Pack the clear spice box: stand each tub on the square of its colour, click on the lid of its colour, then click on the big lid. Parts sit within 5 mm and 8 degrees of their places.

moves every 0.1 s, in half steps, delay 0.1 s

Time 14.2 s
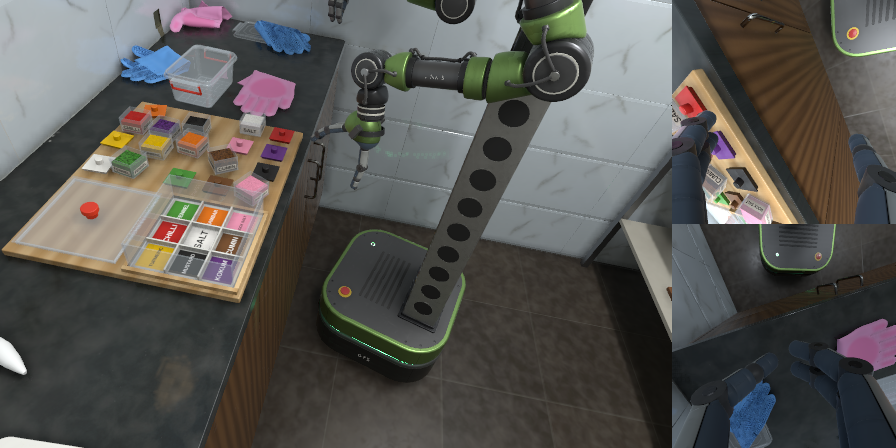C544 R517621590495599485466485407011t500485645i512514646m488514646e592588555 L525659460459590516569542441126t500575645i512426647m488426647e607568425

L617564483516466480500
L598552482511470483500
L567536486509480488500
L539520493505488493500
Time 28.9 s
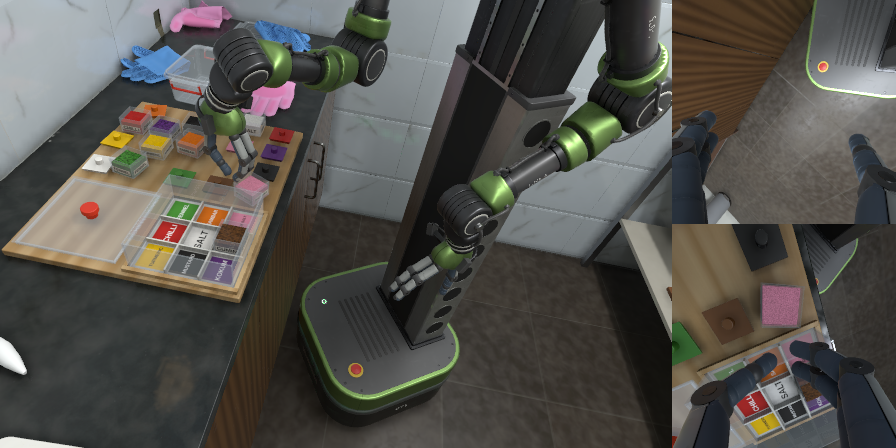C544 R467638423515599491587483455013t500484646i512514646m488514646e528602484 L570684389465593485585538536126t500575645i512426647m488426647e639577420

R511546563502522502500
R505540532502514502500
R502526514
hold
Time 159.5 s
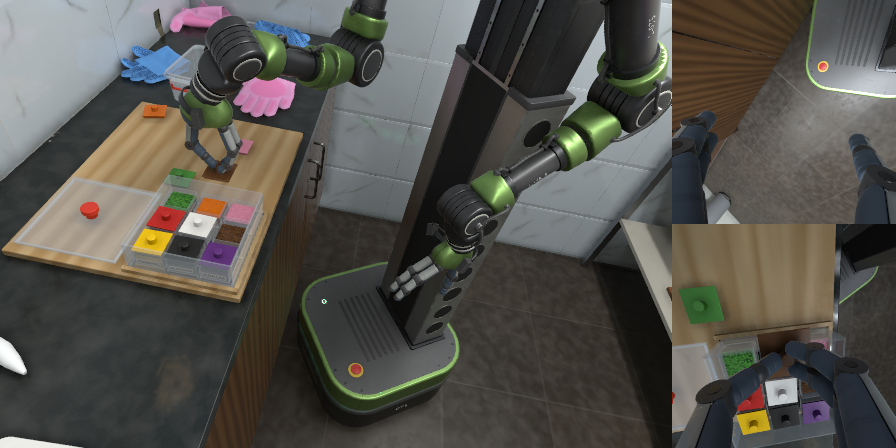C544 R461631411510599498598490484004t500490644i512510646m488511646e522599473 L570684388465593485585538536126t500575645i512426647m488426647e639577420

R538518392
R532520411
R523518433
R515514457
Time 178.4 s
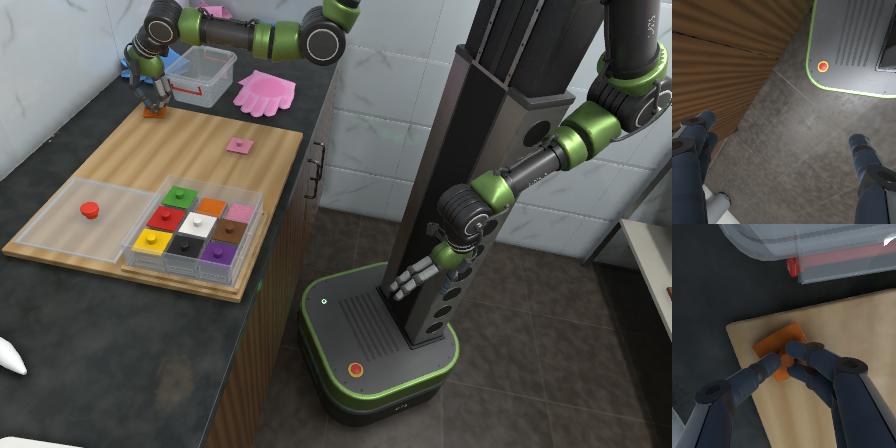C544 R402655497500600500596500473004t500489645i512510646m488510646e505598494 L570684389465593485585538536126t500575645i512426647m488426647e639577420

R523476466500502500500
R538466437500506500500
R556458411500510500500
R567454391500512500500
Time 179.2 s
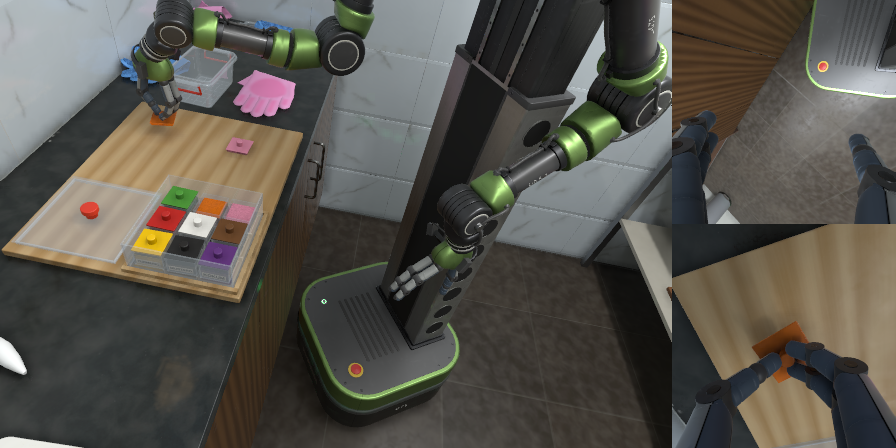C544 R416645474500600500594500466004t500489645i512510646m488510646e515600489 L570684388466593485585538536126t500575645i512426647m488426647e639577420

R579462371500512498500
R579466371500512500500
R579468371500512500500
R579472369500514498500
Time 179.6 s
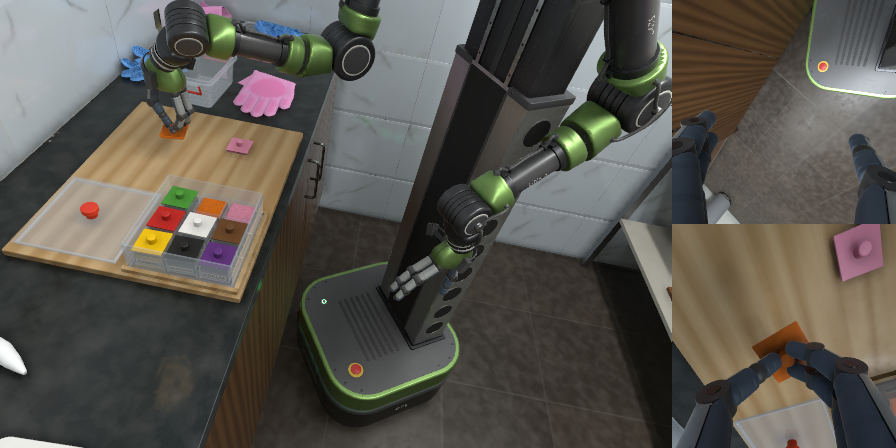C544 R430638451500600501591501458004t500489645i512510646m488510646e520601484 L570684388466593485585538536126t500575645i512426647m488426647e639577420

R579474369498514498500
R579480367498514498500
R581486369500514498500
R578490373500512500500
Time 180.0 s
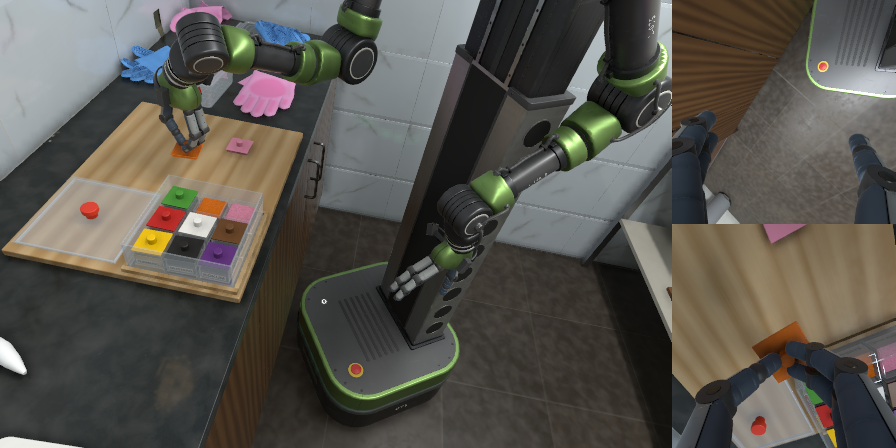C544 R443634429500600500587500451004t500489645i512510646m488510646e519599477 L570684388466593485585538536126t500575645i512426647m488426647e639577420

R572496384500512500500
R559504405
R543512430500508498500
R527514457
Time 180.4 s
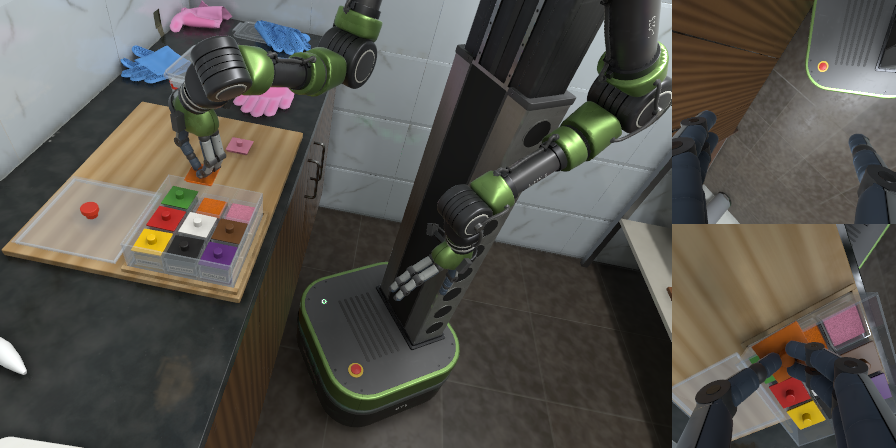C544 R454634411499600501584501446004t500489645i512510646m488510646e518597468 L570684388465593485585538536126t500575645i512426647m488426647e639577420

R515510479
hold
hold
R500498502498500500500
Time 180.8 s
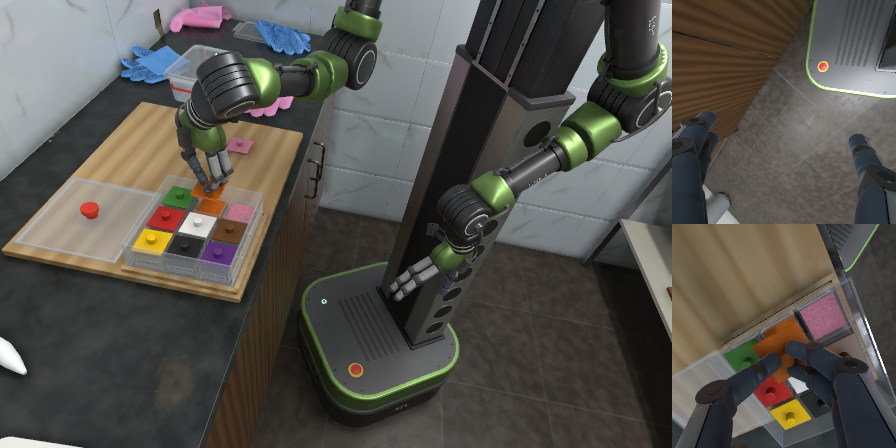C544 R456636407500600501583500444004t500489645i512510646m488510646e518597467 L570684388465593485585538536126t500575645i512426647m488426647e639577420

hold
hold
R498518500507500491500
R496534499511502484500
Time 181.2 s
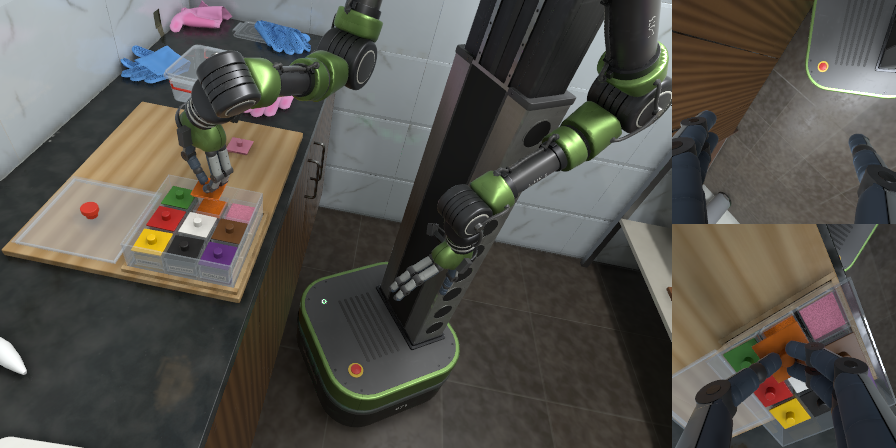C544 R456636407500600500583500444004t500489645i512510646m488510646e518597467 L570684388465593485585538536126t500575645i512426647m488426647e639577421

R496542499513502482500
R498538500510502486500
R500530500
R502522502
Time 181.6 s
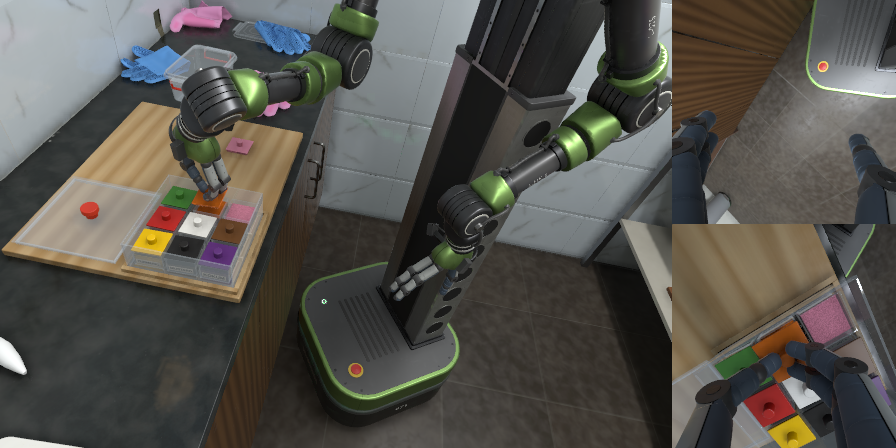C544 R456641406509599506582496443004t500489645i512510646m488510646e515595463 L570684388465593485585538536126t500575645i512426647m488426647e639577421

R500512500
R498506498498500502500
R498506498495500509500
R500508502490500514500
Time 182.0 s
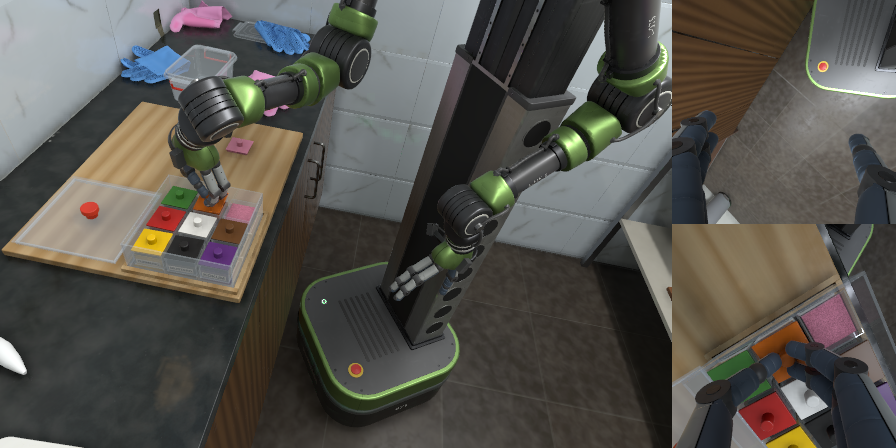C544 R456644406509599507582496443004t500489645i512510646m488510646e514595463 L570684388465593485585538536126t500575645i512426647m488426647e639577420

R507514505489500516500
R510518509488500514500
R507522507
R505530505497500505500
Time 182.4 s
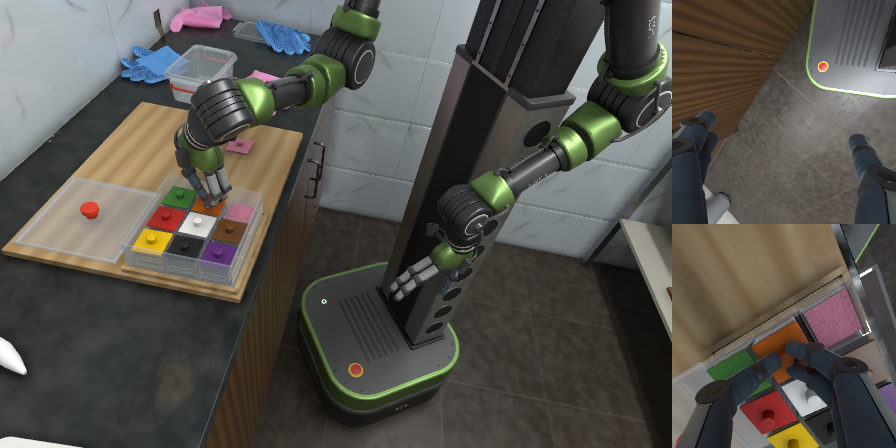C544 R456646406501600501582500443004t500489645i512510646m488509646e518597467 L570684388465593485585538536126t500575645i512426647m488426647e639577421

R505538505
R505542503
hold
hold
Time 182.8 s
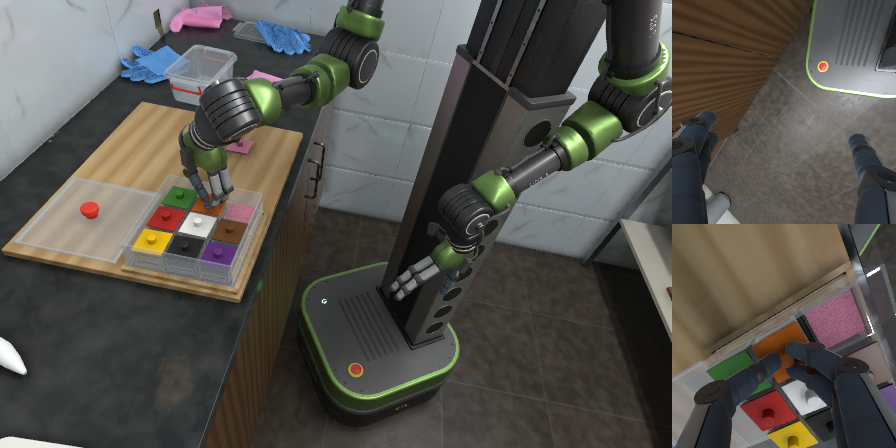C544 R456646406498600499582501443004t500489644i512510645m488509645e519597468 L571684389465593485585538536126t500575645i512426647m488426647e639576420

R503542506
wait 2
R503522506
R503504506
R503488506
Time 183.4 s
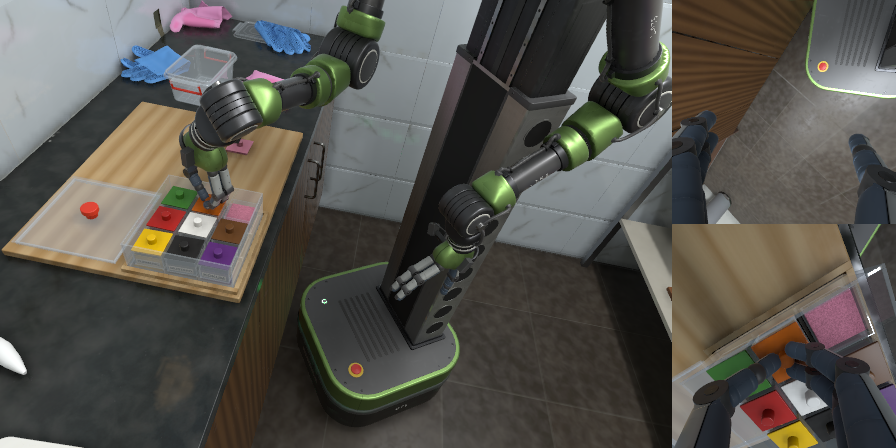C544 R456646406498600500582501443004t500489644i512510645m488509645e519597468 L571684389465593485585538536126t500575645i512426647m488426647e639577421

R503478504
R503476504
Ri500489496m500490496
hold
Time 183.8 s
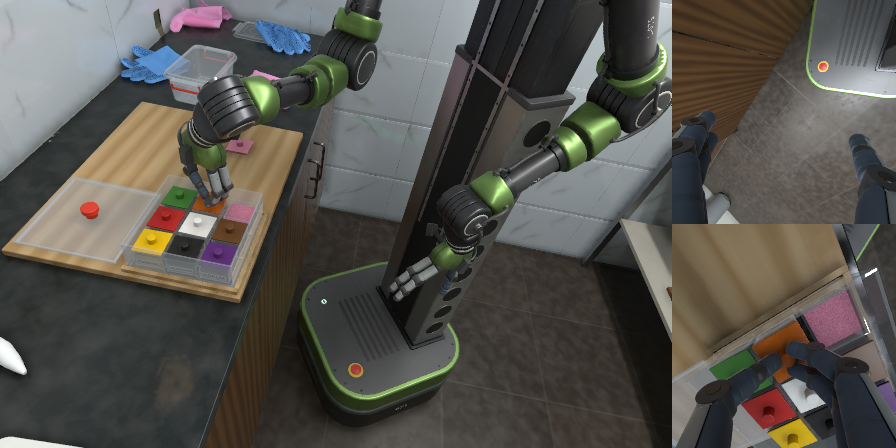C544 R456644406500600500582500443004t500490644i512511646m488510646e519597468 L570684388466593485585537536126t500575645i512426647m488426647e639577421

hold
hold
hold
hold
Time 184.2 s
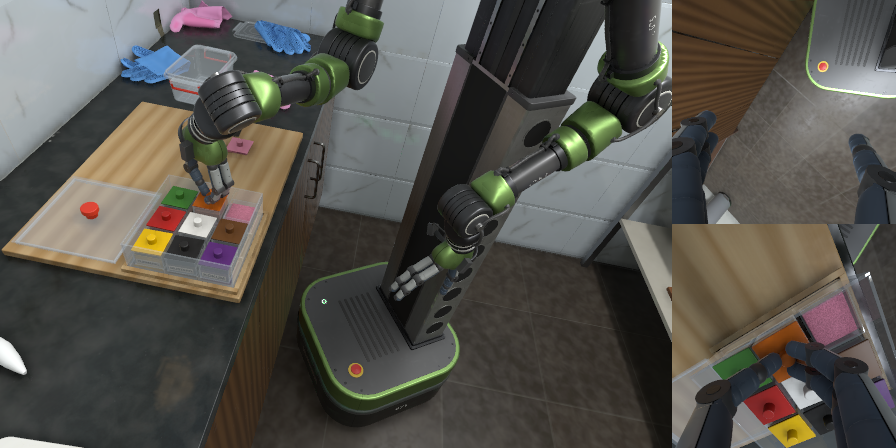C544 R456643407500600500582500443003t500489645i512510646m488510646e519597468 L570684388465593485585538536126t500575645i512426647m488426647e639577421

hold
hold
R501500504
hold
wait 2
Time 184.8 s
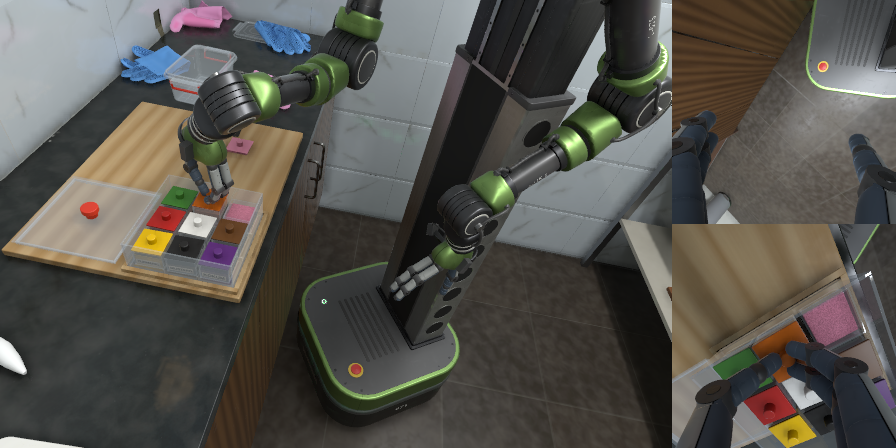C544 R456643407500600500582500443003t500489645i512510646m488510646e519597468 L570684388465593485585538536126t500575645i512426647m488426647e639577421

R500506502
R498512502t500508497i500492497m500493497
R498516502t500503499i500497499m500497499
R498512500t500499500i500501500m500501500
R500508500t500498500i500502500m500502500
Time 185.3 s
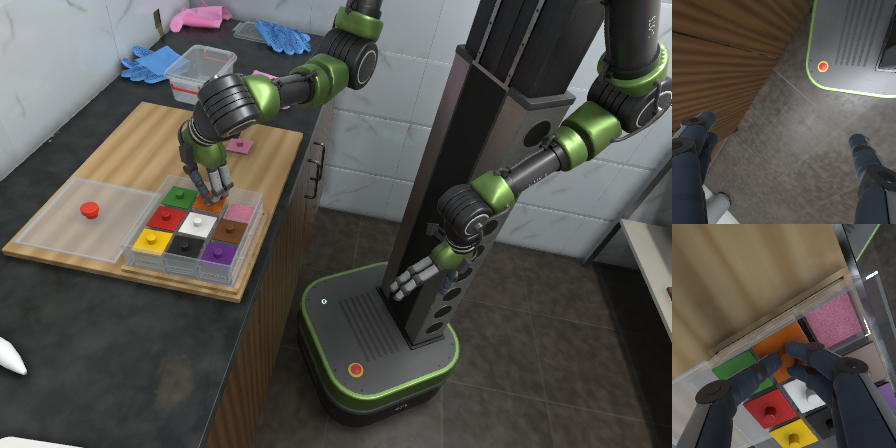C544 R456645407500600500582500443005t500489645i512511646m488510646e519597468 L570684388465593485585538536126t500575645i512426647m488426647e639577421

Rt500497500i500503500m500503500
Rt500496500i500504500m500504500
Rt500493500i500508500m500509500
Ri500509500m500510500
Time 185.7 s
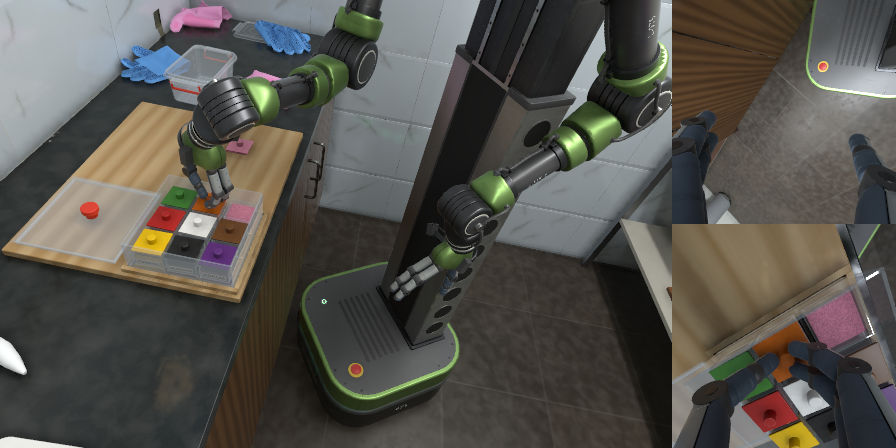C544 R456646407500600500582500443012t500485645i512514646m488513646e519597468 L570684388465593485585538536126t500575645i512426647m488426647e639577421

R500500502i500508500m500506500
R500498502i500503500m500502500
R500490502
R500480502t500501500i500499500m500499500
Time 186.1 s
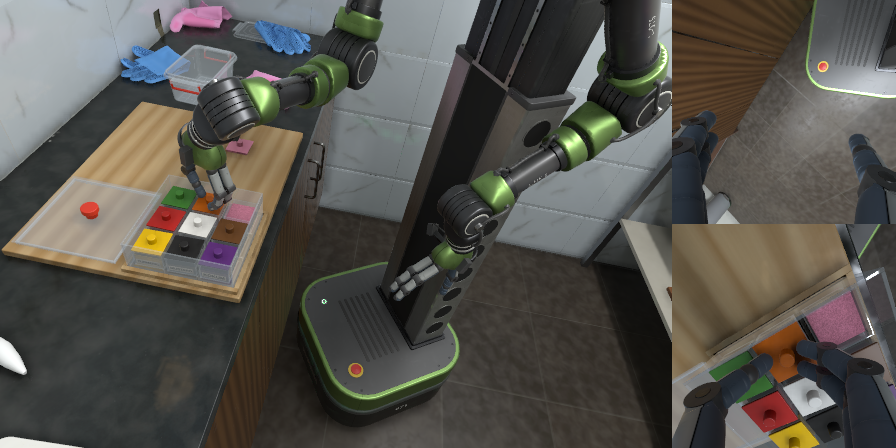C544 R456646407500600500582500443024t500480645i512521646m488520646e519597468 L570684388465593485585538536126t500575645i512426647m488426647e639577420

R500468502t500505499i500496499m500497499
R501460504500498500500t500501500i500498500m500498500
R502458524500494498500i500499500m500499500
R505462552500488498500t500504499i500497500m500496500
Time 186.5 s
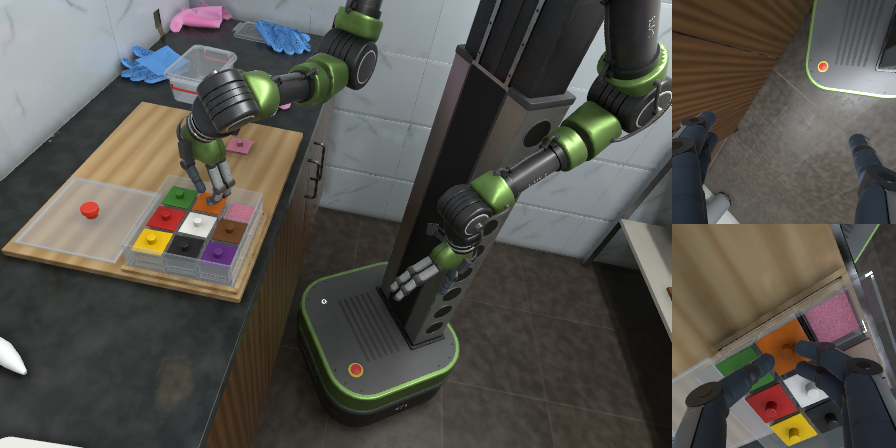C544 R456641407500600500583500444019t500482645i512519646m488518646e519597468 L570684388465593485585538536126t500575645i512426647m488426647e639577421

R507476588497482496500t500499500i500501500m500501500
R509490614497478494500t500504499i500497499m500497499
R510506632497474494500t500499501i500499501m500500501
R512514640497472494500t500502500i500498500m500498500
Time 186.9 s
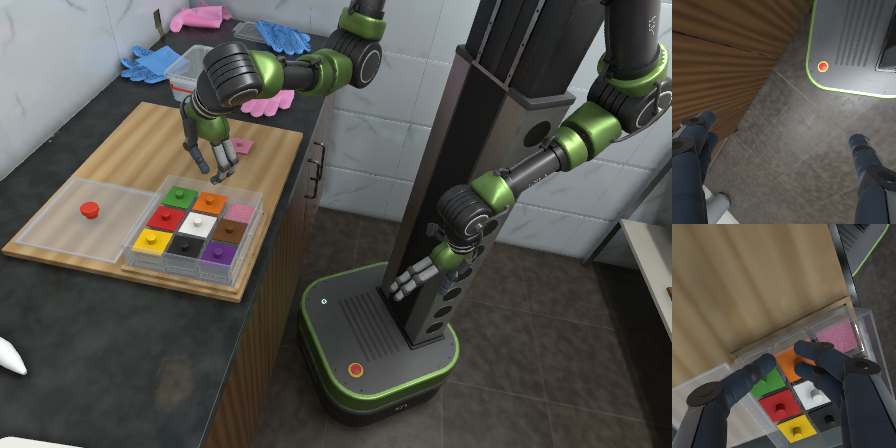C544 R457637421502600499588497452016t500484644i512518646m488517646e525601480 L570684388465593485585538536126t500575645i512426647m488426647e639577421

R512522640497472494500t500506498i500495499m500495499
R511528638497472494500t500499500i500499500m500500501
R511536634499472494500t500497501
R510540632499474494500i500502501m500503501
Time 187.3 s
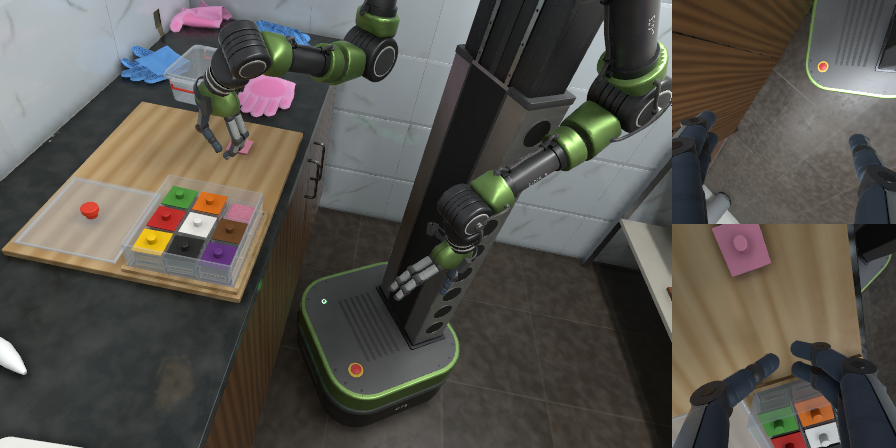C544 R458641443506600497594493467011t500486644i512515646m488515646e537603495 L570684389465593485585538536126t500575645i512426647m488426647e639577421

R511540622499476496500
R508538608499478496500
R508532586500482498500
R504526562500486498500
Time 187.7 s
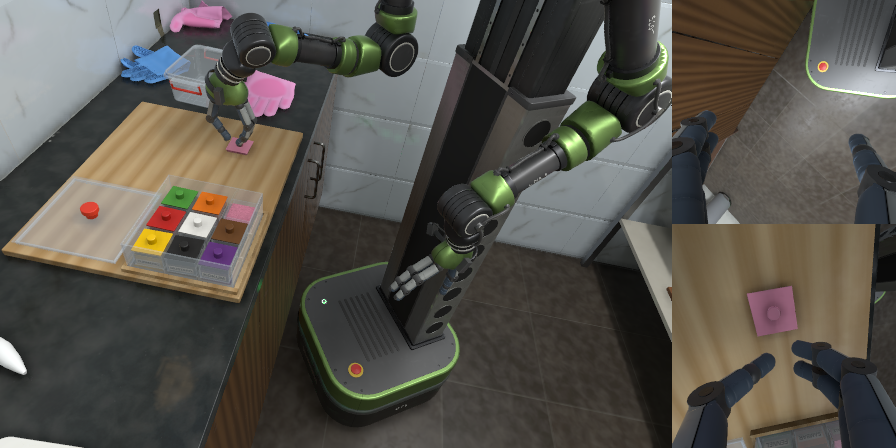C544 R460647463510600498597490480017t500483645i512516646m488517647e548602500 L570684389465593485585538536126t500575645i512426647m488426647e639577421

R502516538
hold
hold
hold
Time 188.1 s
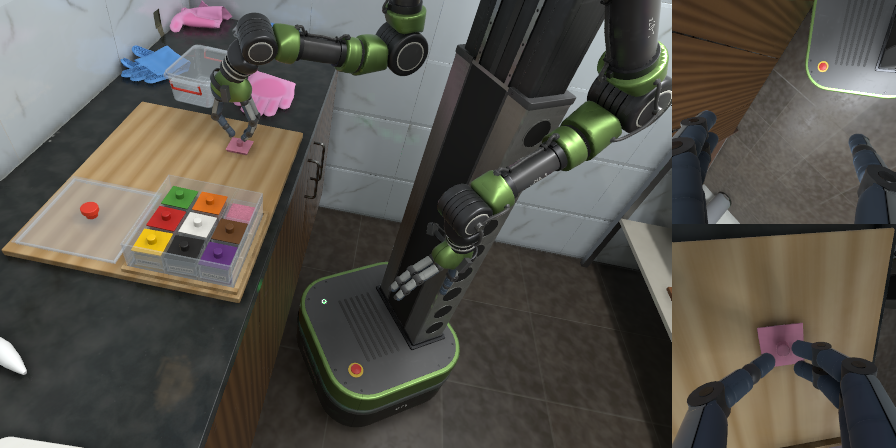C544 R460650469510599498598490485017t500483645i512516646m488517647e551601500 L570684389465593485585538536126t500575645i512426647m488426647e639577420

hold
R502518500
R502534500t500504500i500496500m500496500
R500538500m500495500
R500528500t500504500i500495500m500495500
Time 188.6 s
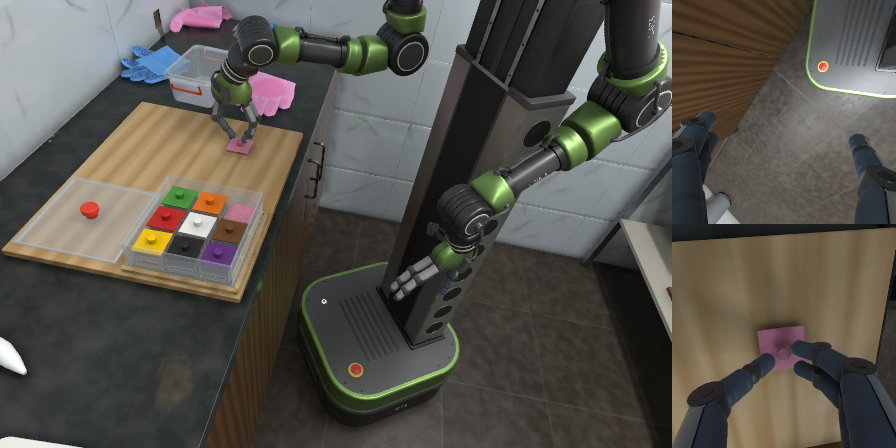C544 R461653469510599498598490485014t500484645i512515646m488515647e551601501 L570684389465593485585538536126t500575645i512426647m488426647e639577420

Rt500504500i500495500m500495500
Rt500504500i500495500m500499500
R502506500i500495500
Rt500498500i500495500
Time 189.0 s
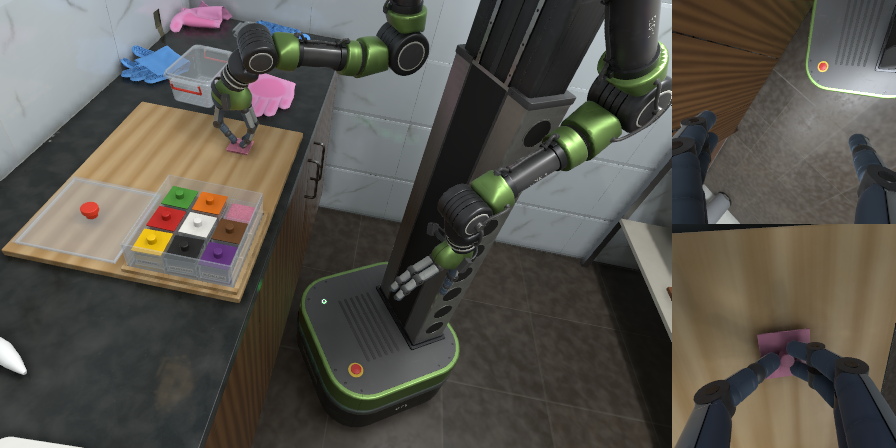C544 R460655469510600498598490485006t500488645i512510647m488513647e552601501 L570684389465593485585538536126t500575645i512426647m488426647e639577420

Ri500494499
Rt500504499i500496498m500494498
R502502500t500509497i500494497m500491497
R502496498t500513495i500491495m500489496
R504486485
R506470464i500491496
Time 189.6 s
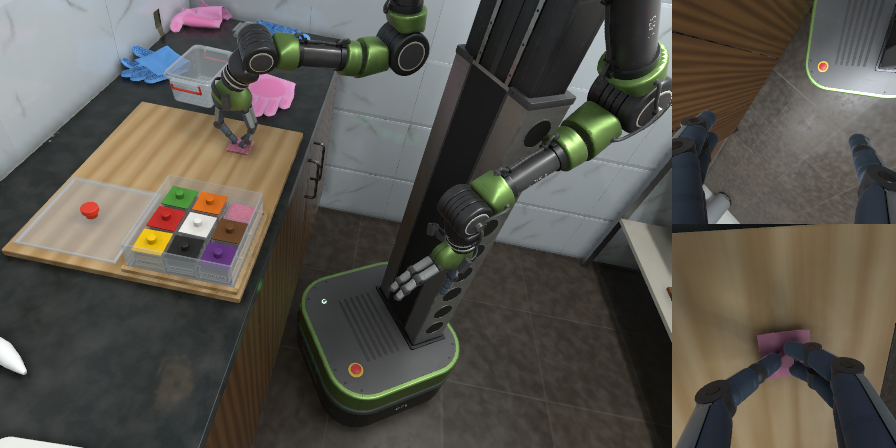C544 R461655469510599498598490485003t500489644i512508646m488512647e551601501 L570684389465593485585538536126t500575645i512426647m488426647e639577421

R509456436m500489496
R514442406
R518438381
R520436367
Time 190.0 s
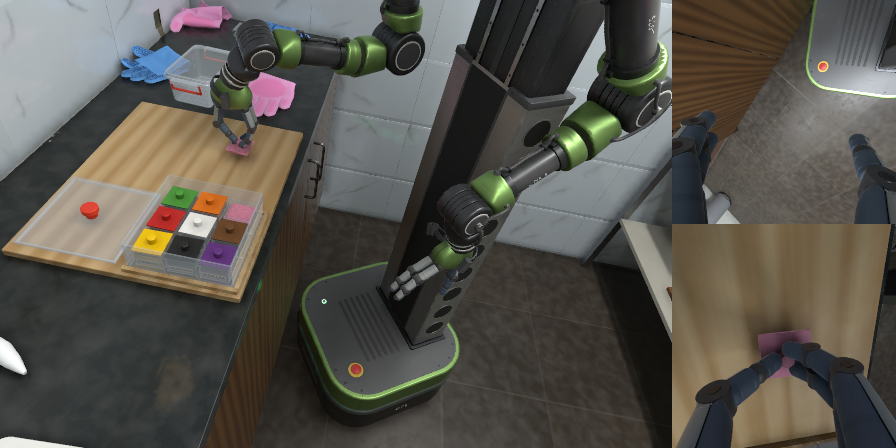C544 R462648459510599498598490485003t500490644i512507646m488512647e546602500 L570684389465593485585538536126t500575645i512426647m488426647e639577420

R523440360
R522444356500500498500
R524452354
R525458352
